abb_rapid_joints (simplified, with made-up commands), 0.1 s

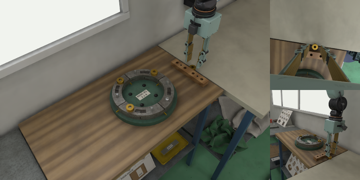R joints 105 43 113 0 24 -106, -157 -682 878, 0 0 -100, 0 100 0, 52. Torso joints 150. Base. Camera 554 -224 1585, -41 -53 -74, -76 65 -5
MoveAbsJ [105.4,42.6,113.1,0.4,24.4,-105.8], v10, fine, tool0;
g_MoveTo 51.9;
Set_torso [149.8];
Set_base [0.0,0.0,0.0];

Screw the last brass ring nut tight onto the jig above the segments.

MoveAbsJ [105.3,42.6,113.3,0.1,23.9,-105.3], v20, fine, tool0;
